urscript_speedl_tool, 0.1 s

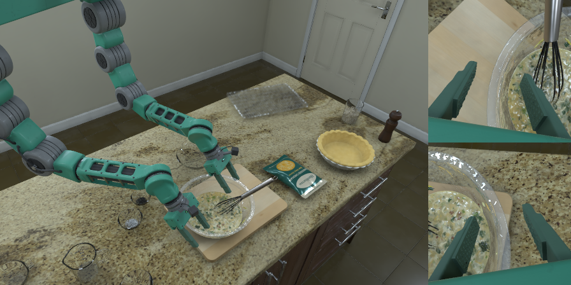R -11 902 596, 54 81 -25, -45 3 -89, 65. L 101 903 819, 51 81 -29, -45 -3 -89, 66. Base. Camera 994, 2 65 76, 100 -3 0

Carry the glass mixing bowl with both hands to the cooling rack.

speedl(in_tool([0.000, 0.000, 0.000, 0.00, 0.00, 0.00]), a=5) # right
rq_move(189) # right
speedl(in_tool([0.000, 0.000, 0.000, 0.00, 0.00, 0.00]), a=5) # left
rq_move(189) # left
set_base([0.000, 0.000, 0.00])
